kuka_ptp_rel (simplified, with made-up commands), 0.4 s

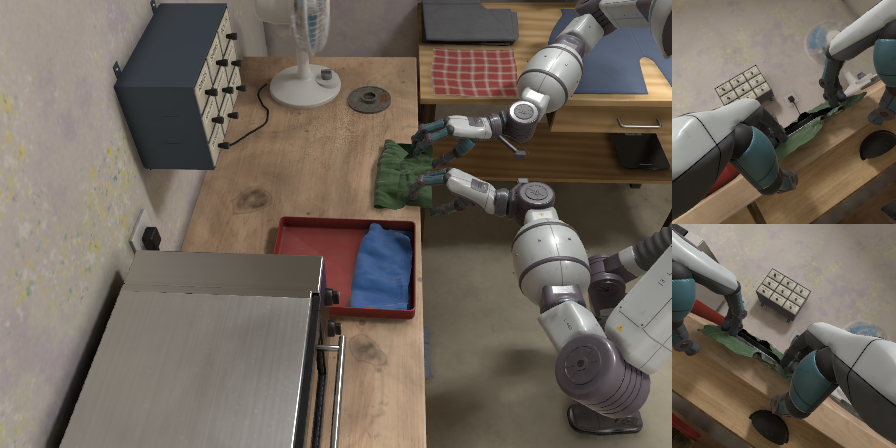R joints 38 64 -55 127 -54 -47 103, 611 -206 821, 74 15 -66, 64 15 75, 55, tips 21 20 153, 30 95 154, 6 96 155. L joints 67 35 -89 122 -45 -76 90, 615 -48 815, 73 -14 -67, -65 14 -74, 55, tips 21 -20 153, 30 -95 154, 6 -96 155. Torso joints 436. Base. Camera 700 984 1855, 9 -67 -74, -100 -9 -4

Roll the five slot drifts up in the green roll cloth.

R: PTP_REL {A1 2.72, A2 -0.74, A3 -0.61, A4 -1.53, A5 2.03, A6 1.02, A7 -0.69}
R: GRIP(55.0)
L: PTP_REL {A1 1.39, A2 -0.33, A3 0.50, A4 -1.51, A5 1.59, A6 1.00, A7 0.69}
L: GRIP(55.0)
